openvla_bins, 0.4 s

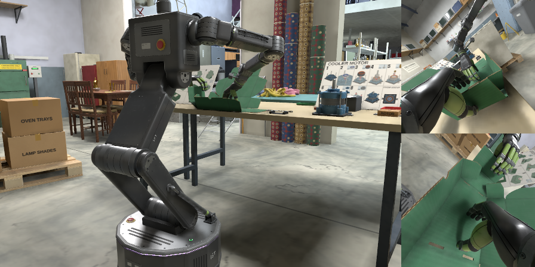R 171 -158 1779, 6 98 17, -69 -8 72, 70, tips 15 5 125, 21 89 126, 4 89 125, -12 90 122, -28 91 108. L -8 -257 1907, 39 91 -12, -69 37 62, 58, tips 14 -9 124, 21 -82 125, 4 -82 125, -12 -82 122, -27 -85 109. Base. Camera 968, -1 -98 -18

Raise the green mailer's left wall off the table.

128 128 128 128 128 128 193 128 128 128 128 128 128 128 128 128 128 128 128 128 128 128 153 105 100 122 130 120 135 128 127 128 128 128 128 128 128 128 128 128 128 128 128 128 128 128 128
